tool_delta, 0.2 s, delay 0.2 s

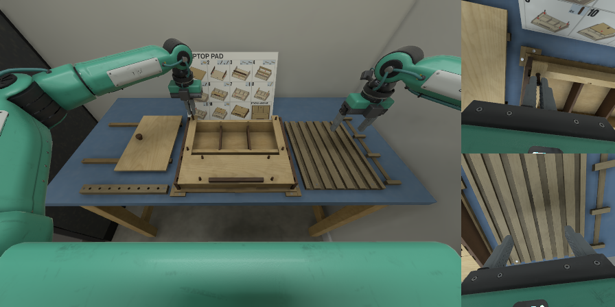R 416 373 410, 0 100 0, 100 0 -1, 90. L -161 391 529, 0 100 0, 100 0 0, 7. Base. Head 0 52. Camera 501, 0 79 62, 100 0 0

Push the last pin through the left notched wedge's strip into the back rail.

R500500500 L500500512500500500493 B500500500
